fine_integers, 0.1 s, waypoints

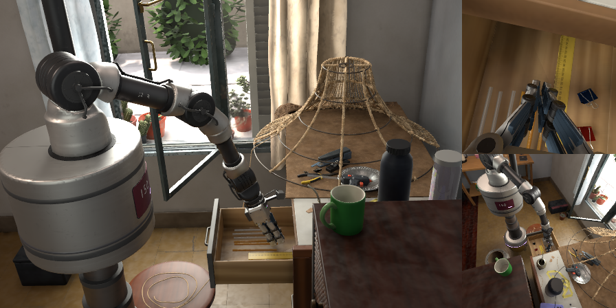R 492 293 36, 39 -2 -92, -5 -100 0, 6. Camera 485 -1084 1108, -8 88 -47, 100 5 -7
49208,29253,3636,30654,-728,6308,565

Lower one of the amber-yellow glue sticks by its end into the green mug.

48340,27959,9555,30732,-542,6235,15
